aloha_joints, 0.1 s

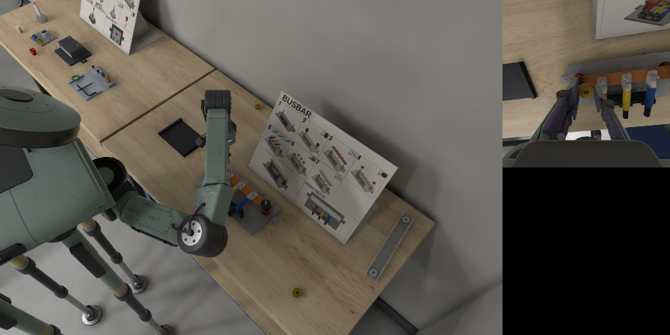R joints 72 106 -62 120 -61 104 -126, 580 -42 111, 0 1 -100, 5 -100 -1, 25. Torso joints 578. Base. Camera 241 -697 1086, 33 47 -82, 82 -57 0
[1.251, 1.858, -1.090, 2.098, -1.062, 1.809, -2.205, 0.21, 0.578, 0.000, 0.000, 0.000]

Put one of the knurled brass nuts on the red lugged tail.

[1.332, 1.868, -1.120, 2.102, -1.079, 1.786, -2.487, 0.12, 0.577, 0.000, 0.000, 0.000]
